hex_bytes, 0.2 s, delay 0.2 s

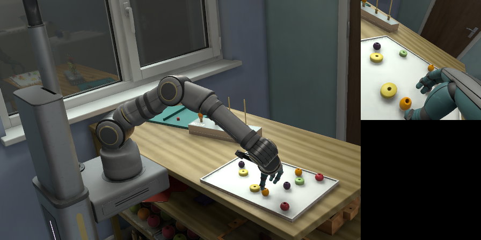R 192 690 1120, -21 95 23, 74 0 68, 42, tips 13 12 104, 20 66 105, 5 67 105. Base. Camera 746, -5 37 93, 99 12 0

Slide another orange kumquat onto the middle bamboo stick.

8007FB8A0800800800A258008008008007F18008007E5800800800800
